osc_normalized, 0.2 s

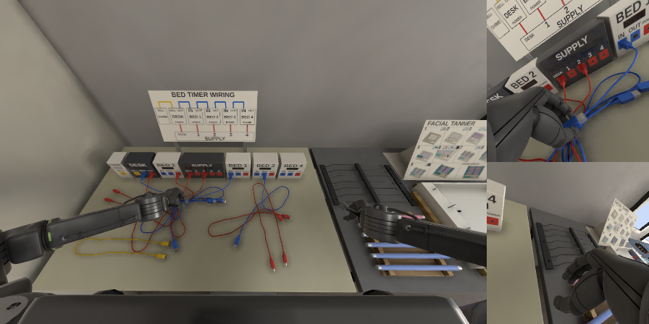R 358 -379 133, 10 10 -99, 71 -71 0, 27, tips 13 19 104, 17 59 105, 3 59 105, -11 59 102, -23 62 91. L 433 260 72, 2 -14 -99, -99 -17 1, 10, tips 13 -29 104, 19 -53 105, 4 -51 105, -10 -46 102, -23 -48 92. Base. Head 0 50. Camera 129 0 705, 64 0 -77, 0 -100 0

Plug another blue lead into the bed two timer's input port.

[0.000, 0.000, 0.000, 0.000, 0.000, 0.000, 0.31, 0.000, 0.000, 0.000, 0.000, 0.000, 0.000, 0.000, 0.000, 0.000, 0.000, 0.000, 0.000, 0.000, 0.000, 0.000, 0.129, 0.185, 0.001, 0.009, 0.005, 0.441, 1.00, 0.000, 0.000, 0.000, 0.002, 0.006, -0.002, 0.000, 0.000, 0.000, 0.000, 0.000, 0.000, 0.000, 0.000, 0.000, 0.000, 0.000, 0.000, 0.000, 0.000]
